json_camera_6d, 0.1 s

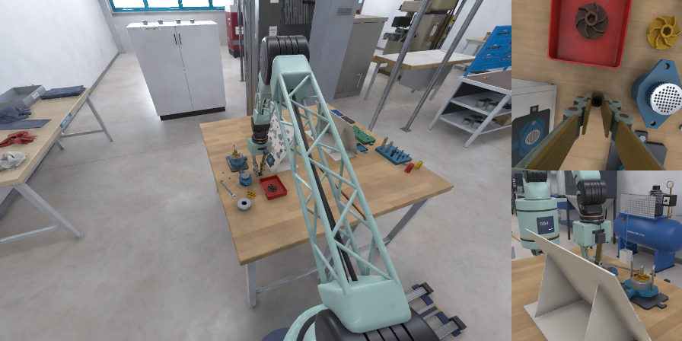R 22 9 1243, 0 75 66, -94 22 -25, 19. Camera 858, 0 -75 -66
{"arm": {"position": [0.022, 0.009, 1.243], "rotation": [0.336, 0.626, -0.704, -0.942, 0.224, -0.250], "gripper": 0.019}}

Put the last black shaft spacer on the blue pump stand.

{"arm": {"position": [0.022, 0.001, 1.236], "rotation": [0.335, 0.626, -0.704, -0.942, 0.224, -0.250], "gripper": 0.012}}
